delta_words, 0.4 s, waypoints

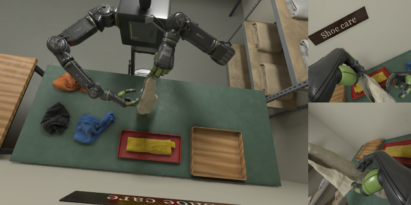R -40 765 315, 90 6 44, 44 2 -90, 37, tips 15 21 125, 24 73 125, 7 73 125, -10 40 66, -21 39 60. L 39 560 326, -30 90 -31, 9 35 93, 0, tips 15 -41 125, 24 -46 124, 6 -50 127, -10 -43 56, -22 -42 51. Base. Camera 1005, 8 94 33, 100 -8 0

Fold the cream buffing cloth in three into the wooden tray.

R right 26 away 25t500500500i500500500m500500500r500501500l500500501 L right 0 tipaway 0 open 1t505460476i492517491m497521486r500501501l501501500 B500500500
